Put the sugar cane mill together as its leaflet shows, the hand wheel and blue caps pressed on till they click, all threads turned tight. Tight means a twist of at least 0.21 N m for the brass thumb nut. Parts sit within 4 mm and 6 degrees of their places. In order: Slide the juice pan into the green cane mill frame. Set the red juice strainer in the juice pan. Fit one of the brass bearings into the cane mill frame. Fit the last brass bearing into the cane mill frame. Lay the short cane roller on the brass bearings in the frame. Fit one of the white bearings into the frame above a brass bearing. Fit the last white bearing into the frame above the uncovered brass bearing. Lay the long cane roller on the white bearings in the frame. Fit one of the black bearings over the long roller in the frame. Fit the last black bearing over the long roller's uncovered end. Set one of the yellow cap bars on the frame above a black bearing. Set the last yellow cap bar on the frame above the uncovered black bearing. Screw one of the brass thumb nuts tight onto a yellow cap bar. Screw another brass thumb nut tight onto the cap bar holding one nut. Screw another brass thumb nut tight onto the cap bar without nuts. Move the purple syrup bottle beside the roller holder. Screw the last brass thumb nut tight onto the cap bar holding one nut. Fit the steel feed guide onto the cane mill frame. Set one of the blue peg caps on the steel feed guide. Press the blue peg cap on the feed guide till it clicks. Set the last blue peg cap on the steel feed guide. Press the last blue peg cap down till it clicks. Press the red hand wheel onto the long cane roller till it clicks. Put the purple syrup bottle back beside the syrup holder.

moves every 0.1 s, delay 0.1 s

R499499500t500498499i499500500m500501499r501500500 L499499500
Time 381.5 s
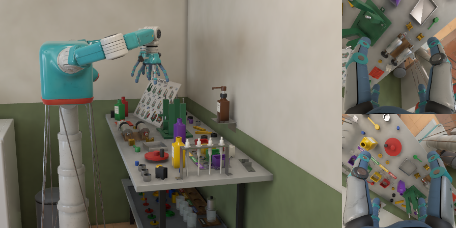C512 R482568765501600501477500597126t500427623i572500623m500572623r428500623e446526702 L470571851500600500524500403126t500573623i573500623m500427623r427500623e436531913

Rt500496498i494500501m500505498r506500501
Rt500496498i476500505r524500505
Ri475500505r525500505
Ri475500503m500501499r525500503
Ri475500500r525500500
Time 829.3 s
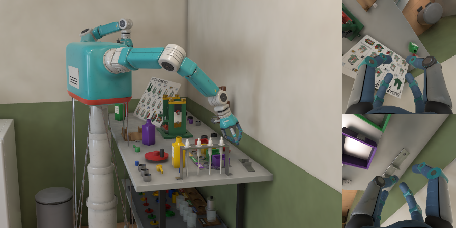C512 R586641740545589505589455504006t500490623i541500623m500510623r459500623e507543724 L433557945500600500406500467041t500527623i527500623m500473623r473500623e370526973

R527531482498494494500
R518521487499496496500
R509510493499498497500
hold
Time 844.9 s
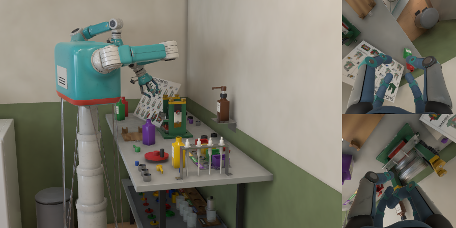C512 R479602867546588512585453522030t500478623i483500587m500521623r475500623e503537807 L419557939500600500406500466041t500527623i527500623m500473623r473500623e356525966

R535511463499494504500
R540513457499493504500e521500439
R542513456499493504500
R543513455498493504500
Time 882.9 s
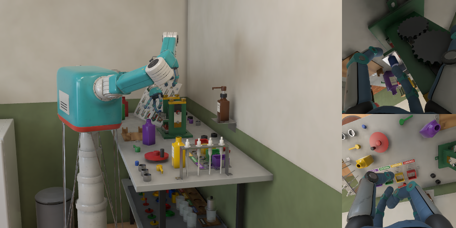C512 R502575784499600500573500568031t500479623i483500587m500523623r475500623e491553720 L488627896530585457584498554126t500598605i548500623m500401606r509500612e410588958

L492500510511499506500
L493500507509500504500
L496500503505500502500
hold
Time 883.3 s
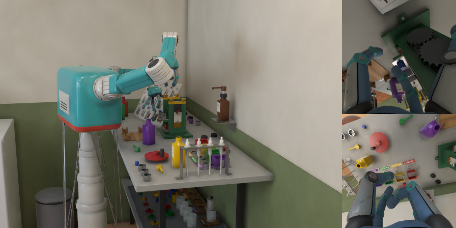C512 R503575784499600500573500568031t500479623i483500587m500523623r475500623e491553720 L485627900525592468584496554126t500598605i548500623m500401606r509500612e412583958

hold
L499499500
Li490500500r496500506
Li485500502r485500508
Lr488500504
Li481500498r490500502
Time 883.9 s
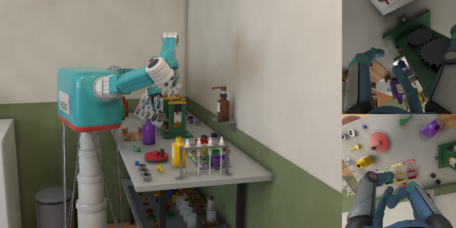C512 R502575784499600500573500568031t500479623i483500587m500523623r475500623e491553720 L485627900525592468584496554126t500598605i539500624m500401606r503500617e412583958

Li480500496r488500503
Li480500495r485500504
Li483500495r485500504
Li484500495r484500504
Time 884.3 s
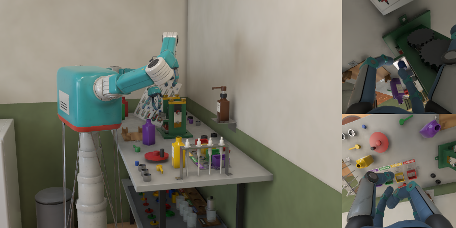C512 R503575784499600500573500568031t500479623i483500587m500523623r475500623e491553720 L485627900525592468584496554126t500598605i518500621m500401606r489500620e412583958

Li484500494r484500503
Li485500493r484500502
Li486500493r484500501
Lr484500500
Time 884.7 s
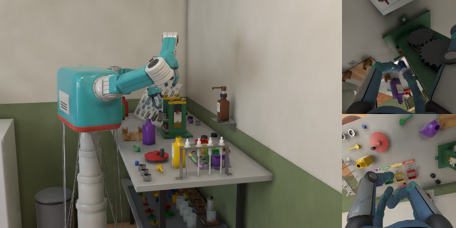C512 R503575784499600500573500568031t500479623i483500587m500523623r475500623e491553720 L485627900525592468584496554126t500598605i501500615m500401606r471500624e412583958

Lr485500499
Lr489500499
hold
hold
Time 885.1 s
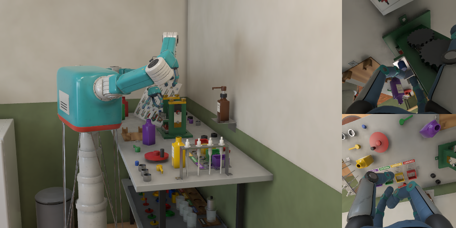C512 R503575784499600500573500568031t500479623i483500587m500523623r475500623e491553720 L485627900525592468584496554126t500598605i493500611m500401606r455500623e412583958

hold
hold
L500503500
L499507499
L499512499
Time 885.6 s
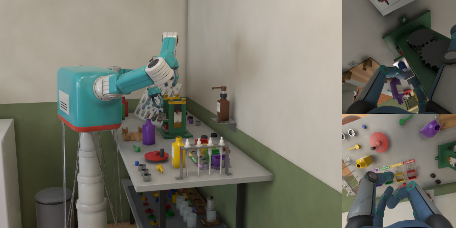C512 R503575784499600500573500568031t500479623i483500587m500523623r475500623e491553720 L485629900525592468584496554126t500598605i493500611m500401606r454500623e412584958

L499514499
L500513499
L501511498
L501506498
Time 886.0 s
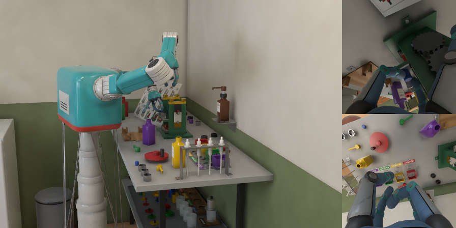C512 R503575784499600500573500568031t500479623i483500587m500523623r475500623e491553720 L485635899525592468584496554126t500598605i493500611m500401606r454500623e412588957

L500502498
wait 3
Lr505500500
Lr504500501
hold
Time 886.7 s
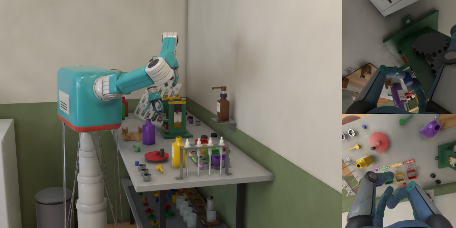C512 R503575784499600500573500568031t500479623i483500587m500523623r475500623e491553720 L485636899525592469584496554126t500598605i493500611m500401606r457500623e412588957

Lr503500501
Lr504500501
Lr505500500
Lr505500500
Lr505500500
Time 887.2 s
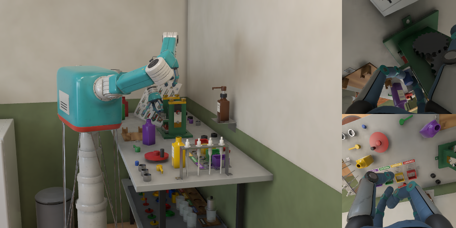C512 R503575784499600500573500568031t500479623i483500587m500523623r475500623e491553720 L485636899525592469584496554126t500598605i493500611m500401606r461500624e412588957

Lr505500500
Lr505500500
Lr505500500
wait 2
L499498500
L499497500
L500495500
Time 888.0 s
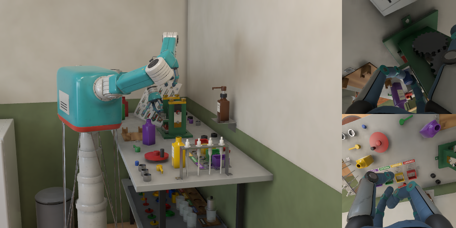C512 R503575784499600500573500568031t500479623i483500587m500523623r475500623e491553720 L485635899525592468584496554126t500598605i493500611m500401606r466500625e412588957

L500494500r503500500
Lr504500500
hold
hold
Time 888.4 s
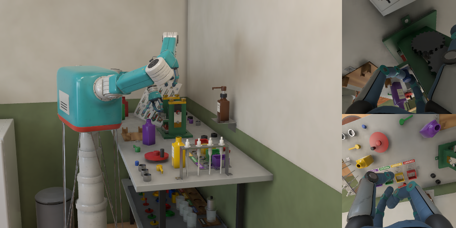C512 R503575784499600500573500568031t500479623i483500587m500523623r475500623e491553720 L486634899525592469584496554126t500598605i493500611m500401606r467500625e412587957

Lr493500501
hold
Lr493500501
Lr496500499
Lr497500499
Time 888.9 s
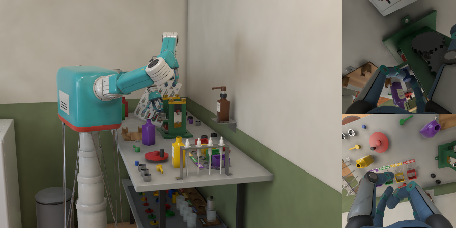C512 R503575784499600500573500568031t500479623i483500587m500523623r475500623e491553720 L485634899525592469584496554126t500598605i493500611m500401606r460500625e412587957

Lr497500499
Lr497500499
Lr497500499
Lr497500499
Lr497500499
Lr497500499
Lr498500499
hold
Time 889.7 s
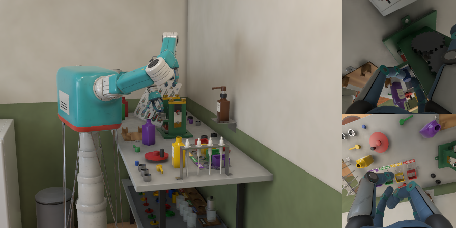C512 R503575784499600500573500568031t500479623i483500587m500523623r475500623e491553720 L485634899525592469584496554126t500598605i493500611m500401606r454500623e412587957

L499497500
L498494501
L498488502
L498482501
L499481500
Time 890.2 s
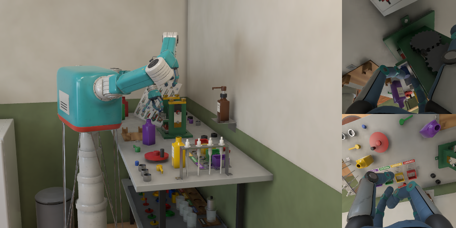C512 R503575784499600500573500568031t500479623i483500587m500523623r475500623e491553720 L485630900525592468584496554126t500598605i493500611m500401606r454500623e412585958

L500484500
L500491500
L499496500
hold
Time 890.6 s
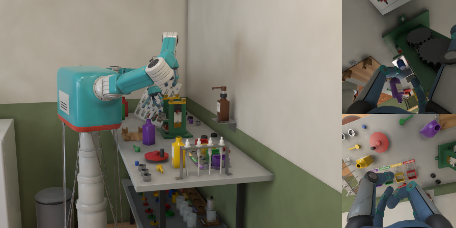C512 R503575784499600500573500568031t500479623i483500587m500523623r475500623e491553720 L485626900525592468584496554126t500598605i493500611m500401606r454500623e412583958

hold
Rt500507501i503500510m500511500r489500500
Rt500523494i507500513m500517501r479500502
Rt500525492i512500517m500517501r476500502
Rt500522490i514500516m500517499r476500500
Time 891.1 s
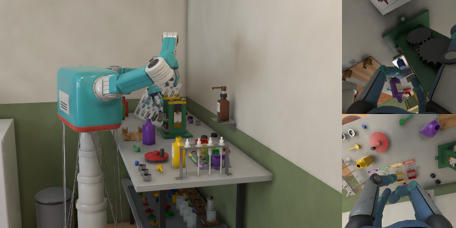C512 R503575784499600500573500568026t500496619i488500598m500536624r459500625e491553720 L485626900525592468584496554126t500598605i493500611m500401606r454500623e412583958

Rt500511494i516500515m500512499r476500498
Ri517500514r476500495
Ri517500514r476500493
Ri518500514r477500491
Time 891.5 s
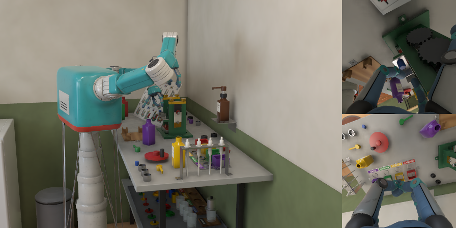C512 R503575784499600500573500568034t500499619i493500604m500547623r432500622e491553720 L485626900525592468584496554126t500598605i493500611m500401606r454500623e412583958

Rr480500491
Ri518500513r485500492
Rr488500493
Ri518500513r491500495
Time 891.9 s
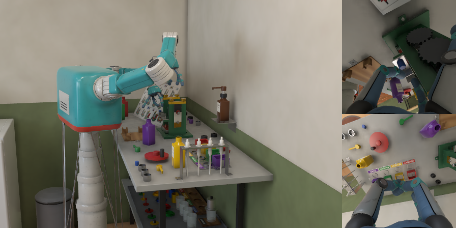C512 R503575784499600500573500568035t500499619i494500604m500548623r410500612e491553720 L485626900525592468584496554126t500598605i493500611m500401606r454500623e412583958

Rr493500496 L498498500
Ri518500513r494500495 L493493504501500501500
Rr496500497 L485487509502500502500
L472477516504500503500
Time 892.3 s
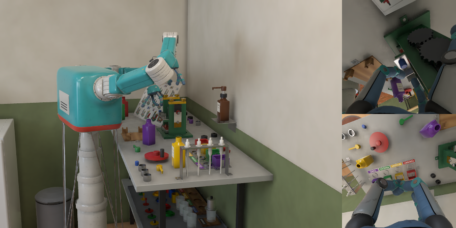C512 R503575784499600500573500568035t500499619i494500605m500548623r405500609e491553720 L482623902523592470584497554126t500598605i493500611m500401606r454500623e410581959

L463470522506500504500
Rr499500499 L457465526507500505500
Ri518500513 L456464526506500506500
L455464527507501506500
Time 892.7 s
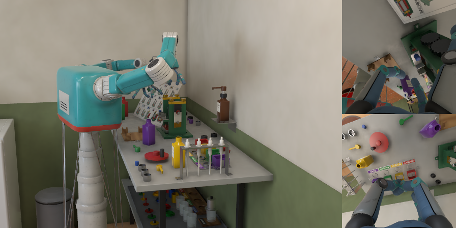C512 R502575784499600500573500568035t500499619i494500605m500548623r402500607e491553720 L465610912517596478584497554126t500598605i493500611m500401606r454500623e397570965

L455465527507501506500
L456464527507500506500
L455464527507500506500
L455464527507500506500
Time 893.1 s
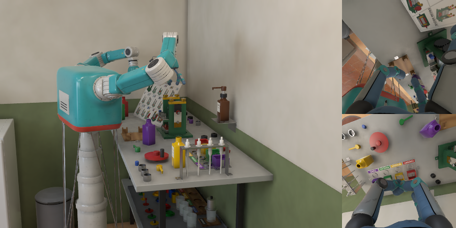C512 R503575784499600500573500568035t500499619i494500605m500548623r403500607e491553720 L445595924509599488584498554126t500598605i493500611m500401606r454500623e380560968

L456464527506500506500
L457464526506500505500
L460467524506500505500
L470475518505500504500
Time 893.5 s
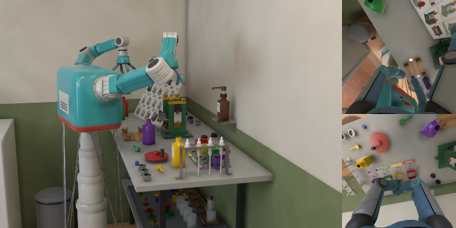C512 R502575784499600500573500568035t500499619i494500605m500548623r403500607e491553720 L426580936502600497584500554126t500598605i493500611m500401606r454500623e364553966

L481484512503500503500
L490491506502500502500
hold
hold
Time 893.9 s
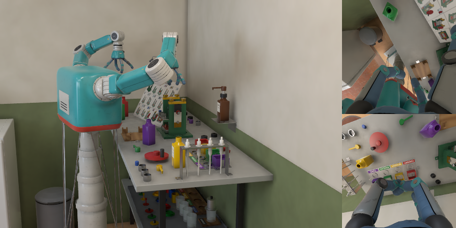C512 R502575784499600500573500568035t500499619i494500605m500548623r403500607e491553720 L421576939499600500584501554126t500598605i493500611m500401606r454500623e360551965

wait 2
B500500499
B500500493
L499499500 B500500480
R499499499 L499499500 B500500464
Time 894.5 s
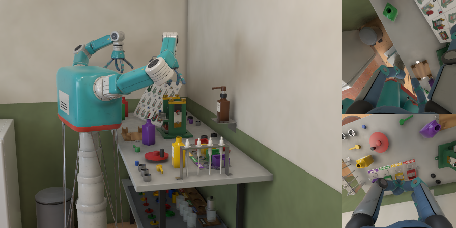C512 R502575784499600500574500568035t500499619i494500605m500548623r403500607e489553718 L422576939499600500585501553126t500598605i493500611m500401606r454500623e363551966

L500499499 B500499451
R500499499 B500498441
B500497432
R499499499 B500495427
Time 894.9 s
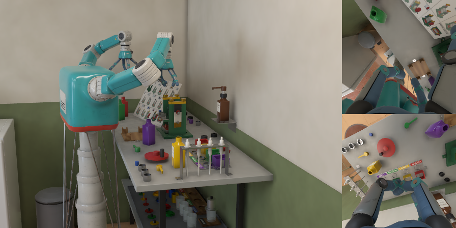C512 R494575769499600500583500556035t500499619i494500605m500548623r403500607e470553705 L438576935499600500592501540126t500598605i493500611m500401606r454500623e386551970

L500498499 B500493426
B500491428
B500490432
R500499500 B500488440
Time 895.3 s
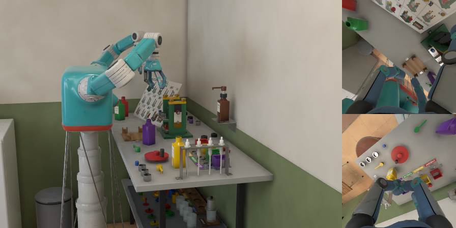C512 R479575750500600500593500537035t500499619i494500605m500548623r403500607e442553693 L460576924499600500598501519126t500598605i493500611m500401606r454500623e417551970

L499499501 B500485452
B500484464
R501499500 B501482477
hold
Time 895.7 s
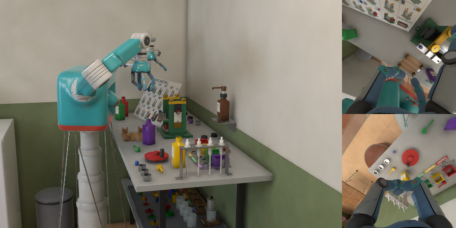C512 R469575741500600500597500525035t500499619i494500605m500548623r403500607e427553690 L472576916499600500600501506126t500598605i493500611m500401606r454500623e433551968

L498499500
R498498501
hold
L500499501
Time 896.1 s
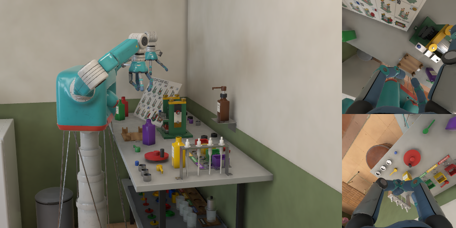C512 R467575741500600500597500524035t500499619i494500605m500548623r403500607e426553690 L472576915499600500600501505126t500598605i493500611m500401606r454500623e433551968

hold
R500499500
hold
hold
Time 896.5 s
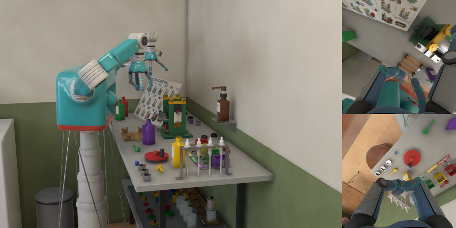C512 R468575741500600500597500524035t500499619i494500605m500548623r403500607e426553690 L472576916499600500600501505126t500598605i493500611m500401606r454500623e432551968

R499501500500499500500 B500500500
R499509498501495500500
R496520496503491499500
R499537494505483498500 L498498501
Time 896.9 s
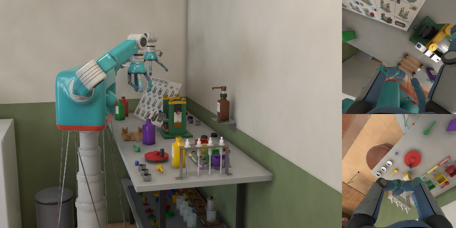C512 R465578740500600501596500528035t500499619i494500605m500548623r403500607e421554689 L472576915500600500600500504126t500598605i493500611m500401606r454500623e433551968

R501552492507476498500
R498559491508473497500 L498499501
R494561490508472495500
R494560490508472494500 L498499500
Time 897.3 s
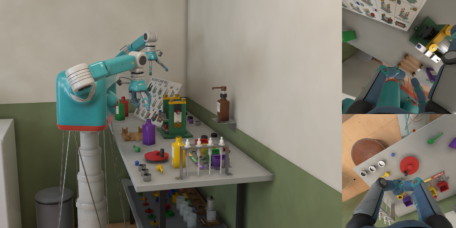C512 R467601737501599512580492559035t500499619i494500605m500548623r403500607e408555686 L472576916499600500600501505126t500598605i493500611m500401606r454500623e431551968

R496561490508472494500 L501499499
R498562489507472493500
R497562489507472492500
R495559490507473491500 L499499499
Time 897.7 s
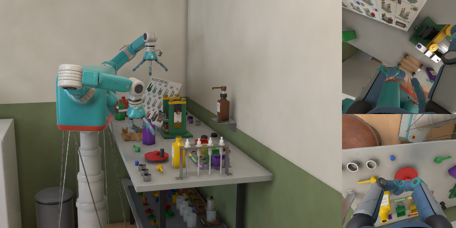C512 R466629732503597523548478585035t500499619i494500605m500548623r403500607e404556685 L472576916499600500600501505126t500598605i493500611m500401606r454500623e432551968

R496556490507475491500
R498543492505480493500
R499529495503487495500
R499513498501493497500
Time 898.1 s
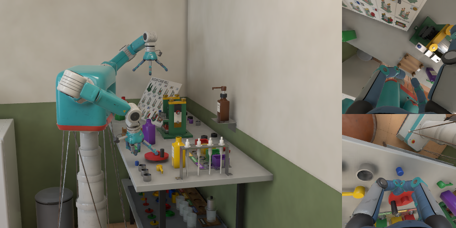C512 R465650729504594533516467593035t500499619i494500605m500548623r403500607e407564683 L472576916499600500600501505126t500598605i493500611m500401606r454500623e432551968

R499503500
hold
hold
hold
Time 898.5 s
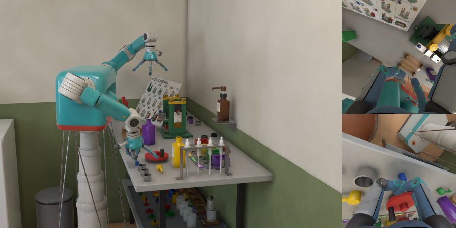C512 R465653729504594534511466593035t500499619i494500605m500548623r403500607e407564683 L472576916499600500600501505126t500598605i493500611m500401606r454500623e432551968

hold
hold
R500497500
hold
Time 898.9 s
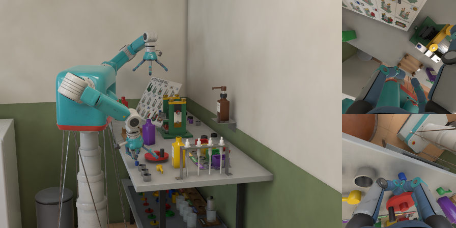C512 R465652729504594533512466593035t500499619i494500605m500548623r403500607e407564683 L472576916499600500600501505126t500598605i493500611m500401606r454500623e432551968

hold
R499499500
hold
hold
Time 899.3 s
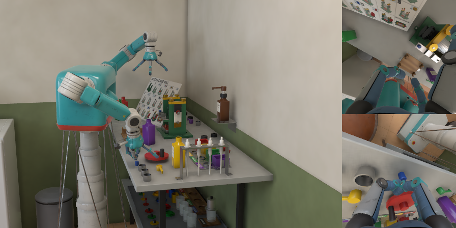C512 R465652729504594533512466593035t500499619i494500605m500548623r403500607e407564683 L472576916499600500600501505126t500598605i493500611m500401606r454500623e432551968

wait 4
Ri502500506
Ri518500513
hold
Ri518500513
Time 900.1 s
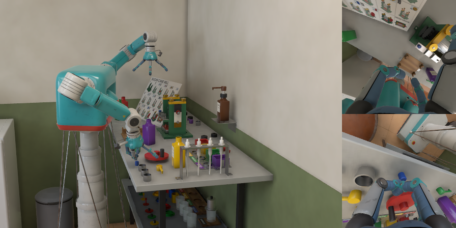C512 R465652729504594533512466593035t500499619i494500605m500548623r403500607e407564683 L472576916499600500600501505126t500598605i493500611m500401606r454500623e432551968

Ri518500513
Ri518500513
hold
hold
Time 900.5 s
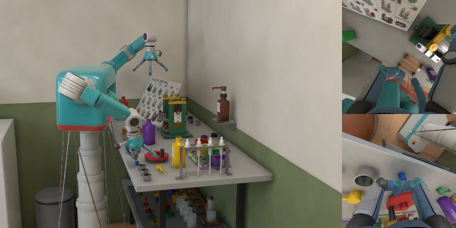C512 R465652729504594533512466593035t500499619i494500605m500548623r403500607e407564683 L472576916499600500600501505126t500598605i493500611m500401606r454500623e432551968

hold
hold
hold
R499500500
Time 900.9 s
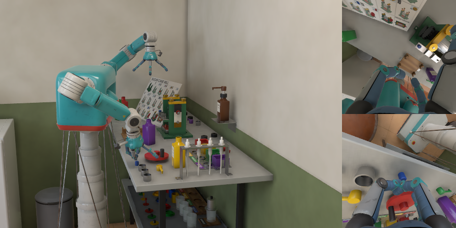C512 R465652729504594533512466593035t500499619i494500605m500548623r403500607e407564683 L472576916499600500600501505126t500598605i493500611m500401606r454500623e432551968

hold
hold
hold
R500503499t500507495i505500504
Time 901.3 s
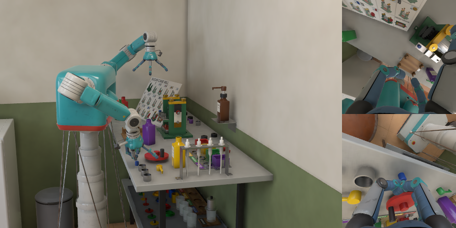C512 R465652729504594533512466593035t500499619i494500605m500548623r403500607e407564683 L472576916499600500600501505126t500598605i493500611m500401606r454500623e432551968

R501509498
R501515499
R501519500e508512499
R500516501i505500504e509509500
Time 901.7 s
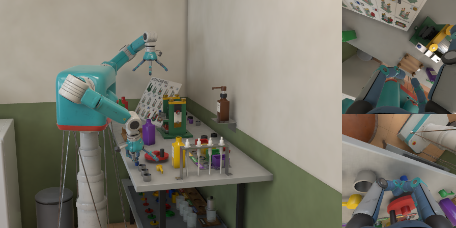C512 R465659728504594534512466593035t500499619i493500604m500548623r403500607e409568683 L472576916499600500600501505126t500598605i493500611m500401606r454500623e432551968

R500510503e506508500
R500505503
R499503503
Rt500506497i505500505 L500498500
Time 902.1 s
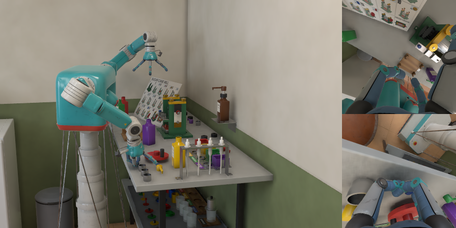C512 R466661729505594533512466593034t500501618i493500602m500548623r403500607e410570683 L472576916499600500600501505126t500598605i493500611m500401606r454500623e432551968

hold
Ri505500505
hold
Rm500493500
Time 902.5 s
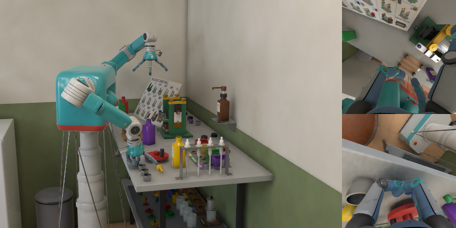C512 R466661729505594533512466593033t500501618i493500602m500548623r403500607e411570683 L472576916499600500600501505126t500598605i493500611m500401606r454500623e432551968

Rm500496501
Rm500496501
Rm500496501
Rm500495500
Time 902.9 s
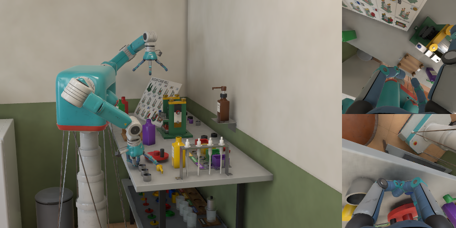C512 R466661729505594533512466593029t500501618i493500602m500544624r403500607e410570683 L472576916499600500600501505126t500598605i493500611m500401606r454500623e432551968

Rm500495500
Rm500495500
Rm500495500
hold
